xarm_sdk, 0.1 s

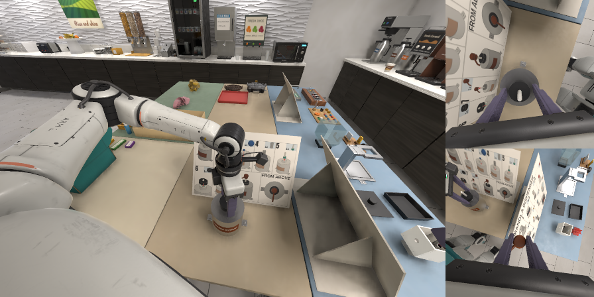R 386 -217 360, 26 15 -95, 50 -87 0, 32. L 383 161 137, 0 0 -100, -74 -67 0, 70. Base. Head 30 40. Camera 144 42 594, 66 38 -64, 50 -87 0
right.set_servo_cartesian([386.1, -216.5, 359.7, -179.9, -17.3, 30.0])
right.set_gripper_position(216)
left.set_servo_cartesian([382.9, 160.9, 136.7, 179.8, -0.2, -47.7])
left.set_gripper_position(463)
base.move(0.0, 0.0, 0.0)
head.move(29.9, 40.0)

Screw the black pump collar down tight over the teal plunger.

right.set_servo_cartesian([386.2, -216.5, 359.6, -179.9, -17.4, 30.0])
right.set_gripper_position(151)
left.set_servo_cartesian([383.8, 161.3, 136.6, 179.8, -0.2, -24.1])
head.move(29.8, 40.0)
